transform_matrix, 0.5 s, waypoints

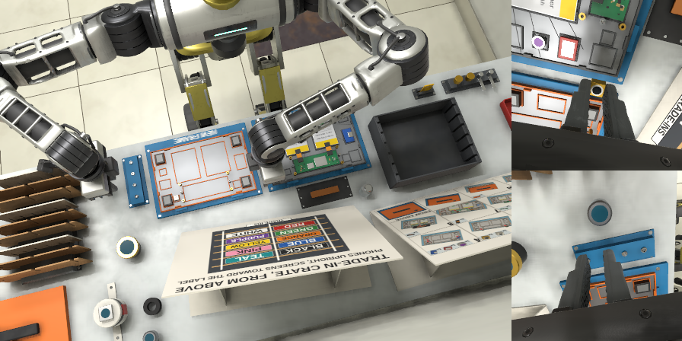R 340 -346 80, 0 0 -100, -100 0 0, 16. L 392 11 47, 0 1 -100, 100 -1 0, 15. Base. Camera 668 -67 989, -29 5 -96, 25 97 -2
right matrix: -0.004 -1.000 0.002 0.340 -1.000 0.004 0.000 -0.346 0.000 -0.002 -1.000 0.080; gripper: 0.016
left matrix: 0.006 1.000 -0.001 0.392 1.000 -0.006 0.007 0.011 0.007 -0.001 -1.000 0.047; gripper: 0.015
base: 0.000 0.000 0.000

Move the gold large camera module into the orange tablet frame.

right matrix: -0.004 -1.000 0.002 0.340 -1.000 0.004 0.001 -0.346 -0.001 -0.002 -1.000 0.080
left matrix: 0.007 1.000 0.001 0.392 1.000 -0.007 0.002 -0.064 0.002 0.001 -1.000 0.039; gripper: 0.011
